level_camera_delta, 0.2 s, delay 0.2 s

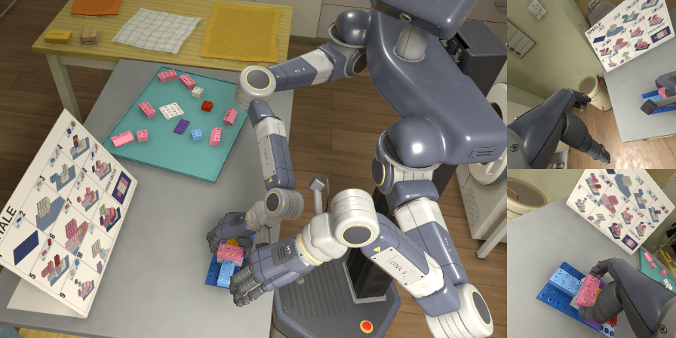R -8 989 611, 0 100 -1, -98 0 19, 58, tips 15 11 124, 24 83 125, 6 84 125, -10 43 56, -22 42 51. L 65 753 401, 0 100 0, 99 0 13, 96, tips 15 12 123, 21 -106 124, 4 -106 125, -13 -107 122, -28 -104 102. Base. Camera 1034, 4 74 67, 100 -5 0

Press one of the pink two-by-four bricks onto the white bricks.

R501520501500500497485t502537491i498480498m500482496r500500500l500500500 L500500500500500500500 B500500500
